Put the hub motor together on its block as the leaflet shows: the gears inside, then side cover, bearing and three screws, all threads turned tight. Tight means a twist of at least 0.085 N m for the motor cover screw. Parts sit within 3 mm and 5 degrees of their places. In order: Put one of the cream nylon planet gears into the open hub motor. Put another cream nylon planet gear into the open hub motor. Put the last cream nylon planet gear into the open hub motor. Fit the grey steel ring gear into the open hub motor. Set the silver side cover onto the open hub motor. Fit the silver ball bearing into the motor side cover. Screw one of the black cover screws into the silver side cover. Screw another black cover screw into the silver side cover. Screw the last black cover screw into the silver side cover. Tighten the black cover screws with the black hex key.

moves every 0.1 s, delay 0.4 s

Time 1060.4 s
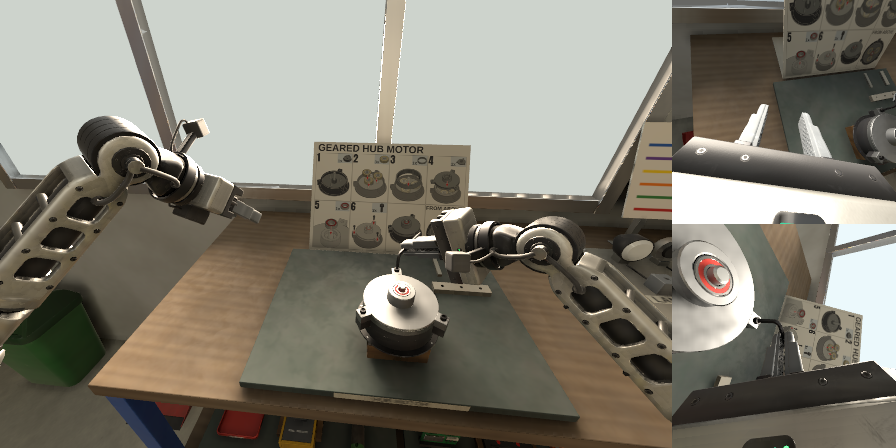C530 R532572352439548563462412530004e600579264 L458557357534571562588500452044e399564285

hold
hold
hold
hold
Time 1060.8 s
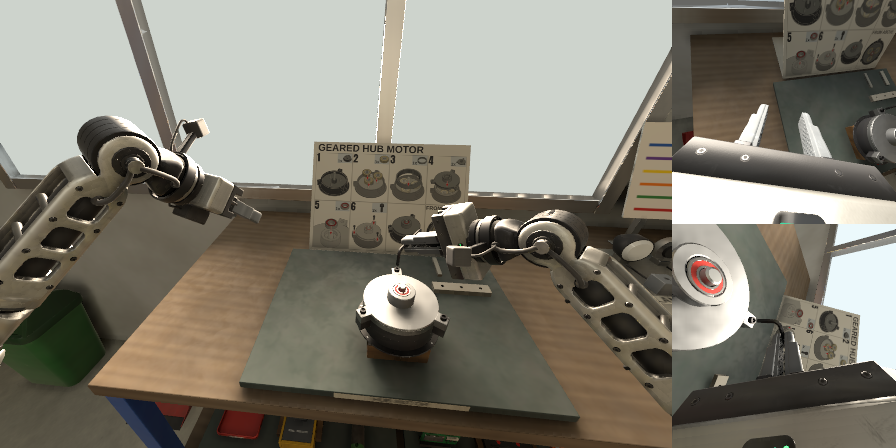C530 R532570352439548563462412530004e600578264 L458557357534571562588500452044e399564285

hold
R500502499499498500500
R500504499498496501500
R500504499
R499503500500499500500
hold
R500502501
hold
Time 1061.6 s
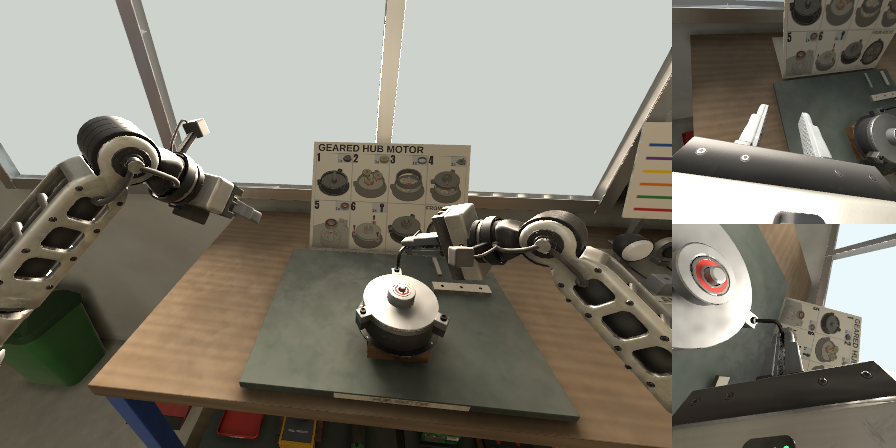C530 R532571352436548560462413530004e600578264 L458557357534571562588500452044e399564285

hold
R500501500
hold
hold
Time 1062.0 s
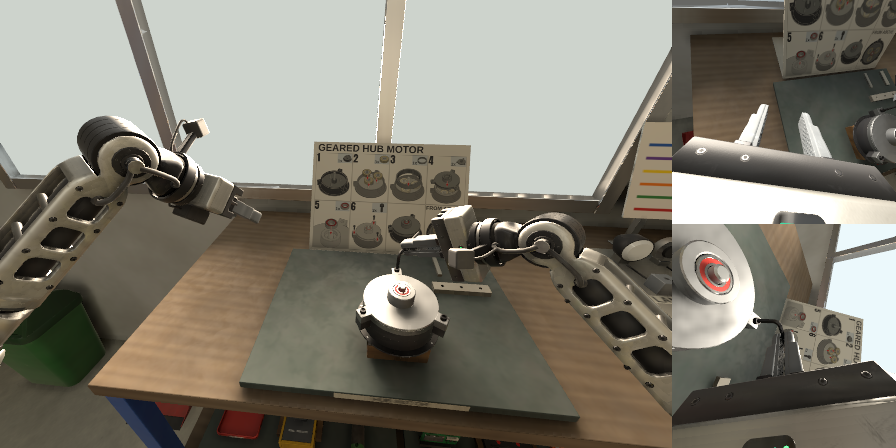C530 R532572352436548560461413529004e600579264 L458557357534571562588500452044e399564285

R500501499
hold
hold
hold
R501501499499506500500
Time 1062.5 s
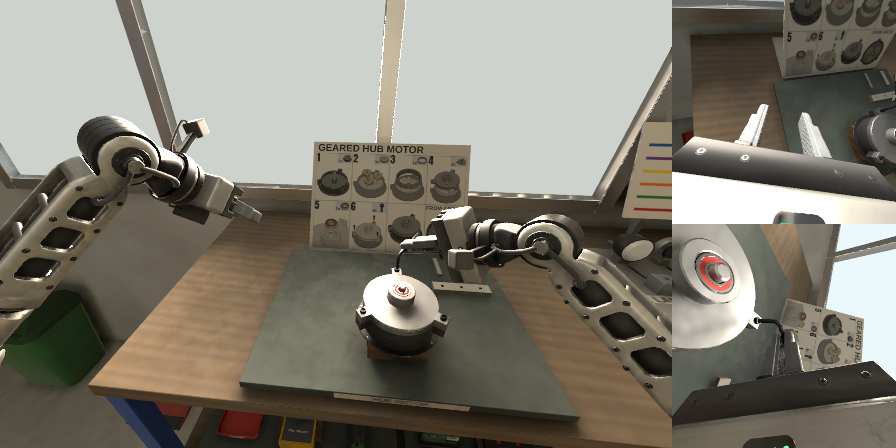C530 R532572352436548560462413529004e600579264 L458557357534571562588500452044e399564285

R503501498499512499500
R503500497500515499500
R503500497500517500500
R503501497500517500500
R503501497500516501500
